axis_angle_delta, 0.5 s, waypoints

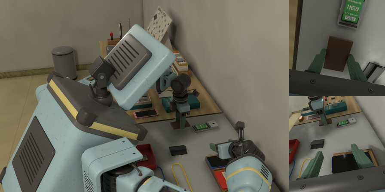R 532 -198 132, 26 85 -46, 96 -28 1, 66. L 561 104 49, 0 1 -100, -26 -96 -1, 49. Base. Camera -190 -905 897, 43 76 -49, 86 -51 -4

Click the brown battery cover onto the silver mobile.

right position: 0.1 0.0 0.0; rotation: -0.65 -0.65 0.40 0.3
left position: 9.6 -3.6 1.4; rotation: 0.19 -0.21 0.96 0.5; gripper: 3.9
base: 0.0 -0.1 0.0
